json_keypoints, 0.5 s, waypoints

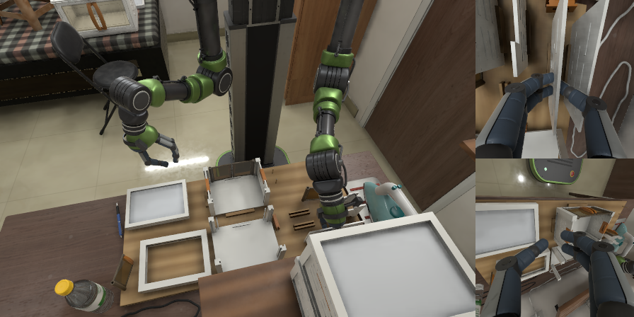R 323 -393 203, 13 46 -88, -17 88 44, 19, tips 0 -19 145, 12 18 146, -12 17 146. L 601 49 88, 14 16 -98, 99 -3 13, 0, tips 0 8 144, 12 -7 146, -12 -7 146. Base. Camera 830 -273 842, -59 11 -80, 20 98 -1
{"right": {"points": [307.9, -448.5, 308.7, 326.4, -410.7, 194.7, 319.6, -376.3, 211.6], "thumb": [0.0, -18.6, 145.4], "index": [11.5, 17.6, 146.3], "middle": [-11.5, 17.5, 146.2]}, "left": {"points": [584.2, 29.3, 205.4, 610.4, 48.8, 89.5, 590.6, 49.3, 86.8], "thumb": [0.0, 7.8, 143.7], "index": [11.5, -7.1, 145.9], "middle": [-11.5, -7.1, 145.8]}, "base": [0.0, 0.0, 0.000]}

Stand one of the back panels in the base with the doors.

{"right": {"points": [308.1, -448.4, 308.7, 326.6, -410.8, 194.5, 319.8, -376.0, 211.6], "index": [11.5, 17.5, 146.3], "middle": [-11.5, 17.0, 146.1]}, "left": {"points": [583.5, 18.8, 243.7, 608.9, 38.1, 127.6, 589.1, 38.6, 125.0], "thumb": [0.0, -23.0, 122.3], "index": [11.5, 19.1, 130.8], "middle": [-11.5, 19.0, 130.7]}, "base": [0.1, -0.1, 0.000]}
